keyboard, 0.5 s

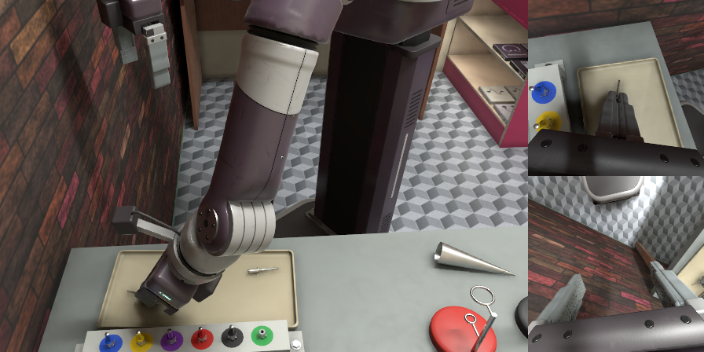R -191 346 677, 0 100 0, 64 0 -77, 94. L -151 518 372, -55 81 20, 34 0 94, 4. Camera 542, 0 65 76, 100 0 0

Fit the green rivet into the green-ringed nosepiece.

L> r13 x4
